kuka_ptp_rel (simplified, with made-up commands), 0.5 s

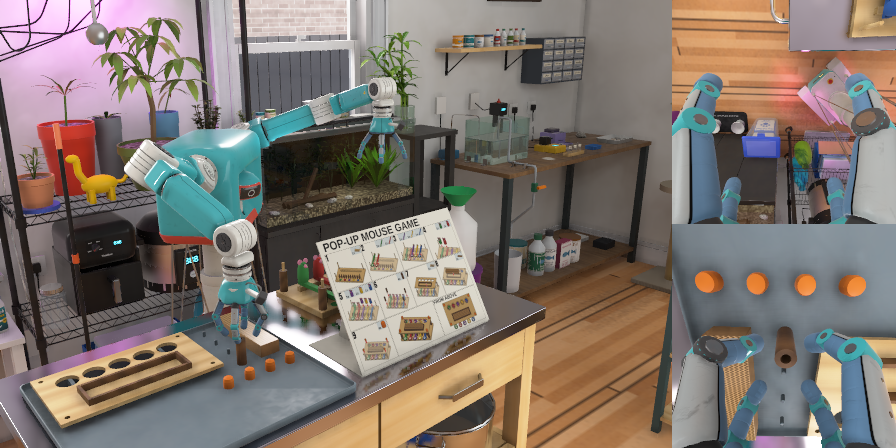R joints 31 113 -66 81 -59 63 -29, 259 -720 998, -1 0 -100, -100 -4 1, 51, tips 0 -32 123, 32 0 123, 0 32 123, -32 0 123. L joints 107 29 -70 52 -78 106 -42, 542 94 1226, 0 0 -100, 0 -100 0, 126, tips 0 73 123, 73 0 123, 0 -73 123, -73 0 123. Torso joints 508. Base. Camera 601 -1956 1625, -10 95 -29, 100 10 -2

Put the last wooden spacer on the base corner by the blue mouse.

R: PTP_REL {A1 -1.08, A2 -1.61, A3 -0.87, A4 -0.21, A5 -0.27, A6 -2.40, A7 0.10}
R: GRIP(33.2)
R: SET_thumb({thumb_x 0.0, thumb_y 7.1, thumb_z 0.0})
R: SET_index({index_x -6.5, index_y 0.0, index_z 0.0})
R: SET_middle({middle_x 0.0, middle_y -6.4, middle_z 0.0})
R: SET_ring({ring_x 5.1, ring_y 0.0, ring_z 0.0})
